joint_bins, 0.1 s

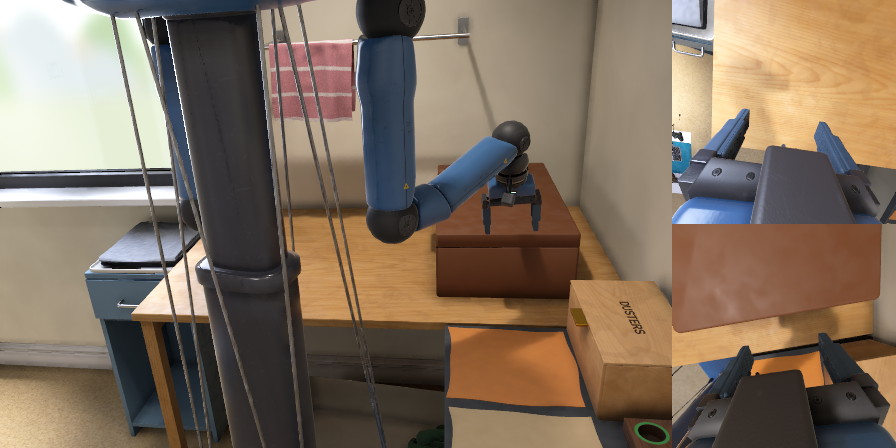R joints 37 -8 121 8 -101 -48, 369 -394 979, 25 -1 -97, 22 -97 7, 94. L joints 32 -14 128 5 -102 -19, 341 358 982, 20 4 -98, 20 -98 1, 94. Torso joints 804. Base. Camera -895 -507 1516, 85 37 -38, 37 -93 -8

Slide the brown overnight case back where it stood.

128 128 135 128 126 129 255 128 128 128 128 128 128 255 128 128 128 128
